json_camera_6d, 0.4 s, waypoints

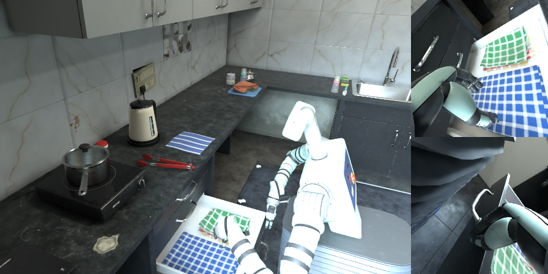R 323 456 1522, -7 88 47, -42 40 -82, 0, tips 12 35 104, 18 42 105, 4 41 105. L 63 440 1254, -2 89 45, 29 44 -85, 52, tips 13 -7 104, 18 -72 106, 3 -71 106. Base. Camera 1597, 2 -89 -45
{"right": {"position": [0.323, 0.456, 1.522], "rotation": [0.906, 0.253, -0.340, -0.418, 0.401, -0.815], "gripper": 0.000, "thumb": [0.012, 0.035, 0.104], "index": [0.018, 0.042, 0.105], "middle": [0.004, 0.041, 0.105]}, "left": {"position": [0.063, 0.440, 1.254], "rotation": [0.958, -0.110, 0.265, 0.286, 0.438, -0.852], "gripper": 0.052, "thumb": [0.013, -0.007, 0.104], "index": [0.018, -0.072, 0.106], "middle": [0.003, -0.071, 0.106]}, "base": [0.000, 0.000, 0.000]}

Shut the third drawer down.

{"right": {"position": [0.291, 0.449, 1.535], "rotation": [0.899, 0.299, -0.320, -0.423, 0.402, -0.812], "gripper": 0.000, "thumb": [0.013, 0.038, 0.103], "index": [0.018, 0.040, 0.104], "middle": [0.004, 0.040, 0.104]}, "left": {"position": [0.063, 0.440, 1.254], "rotation": [0.958, -0.110, 0.265, 0.286, 0.438, -0.852], "gripper": 0.053, "thumb": [0.013, -0.007, 0.104], "index": [0.018, -0.071, 0.106], "middle": [0.003, -0.071, 0.106]}, "base": [0.000, 0.000, 0.000]}
